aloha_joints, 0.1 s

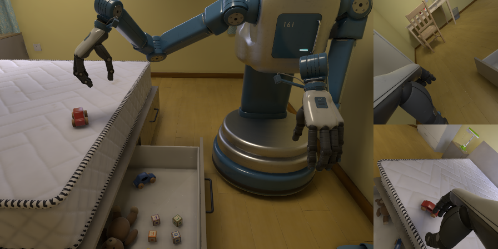R joints -37 53 70 115 49 -105 44, 331 -820 670, -7 16 -98, 41 -90 -18, 62, tips 21 24 176, 30 108 178, 5 108 178, -18 109 173, -39 112 155. L joints 17 -6 -37 119 -17 -106 30, 599 -60 527, 0 0 -100, -100 0 0, 136, tips 21 15 175, 30 -148 177, 6 -149 178, -18 -150 173, -40 -147 146. Torso joints 21. Camera 1290 -425 996, -88 -3 -48, -4 100 0
[0.303, -0.108, -0.652, 2.080, -0.300, -1.850, 0.517, 1.00, 0.021, 0.015, 0.175, 0.030, -0.148, 0.177, 0.006, -0.149, 0.178, -0.018, -0.150, 0.173, -0.040, -0.147, 0.146, -0.654, 0.923, 1.216, 2.015, 0.851, -1.840, 0.774, 0.46, 0.021, 0.024, 0.176, 0.030, 0.108, 0.178, 0.005, 0.108, 0.178, -0.018, 0.109, 0.173, -0.039, 0.112, 0.155, 0.021]

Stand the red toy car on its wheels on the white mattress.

done
